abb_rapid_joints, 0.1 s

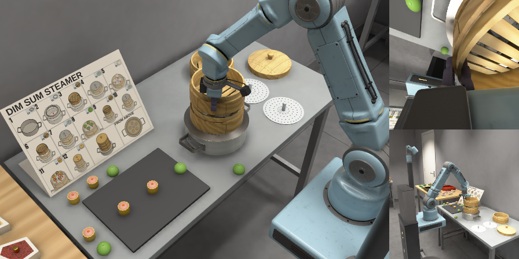R joints -3 29 7 111 -17 47 -36, 523 66 207, -1 0 -100, 59 -80 -1, 9. Torso joints 535. Base. Camera -119 817 1085, 49 -51 -70, -72 -70 1
MoveAbsJ [-2.6,29.3,7.1,110.8,-17.1,47.0,-36.2], vmax, fine, tool0;
g_MoveTo 9.5;
Set_torso [535.2];
Set_base [0.0,0.0,0.0];

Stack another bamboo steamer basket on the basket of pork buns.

MoveAbsJ [-3.3,29.2,6.8,111.3,-17.3,46.3,-35.1], vmax, fine, tool0;
g_MoveTo 0.0;
Set_base [0.0,0.2,0.0];
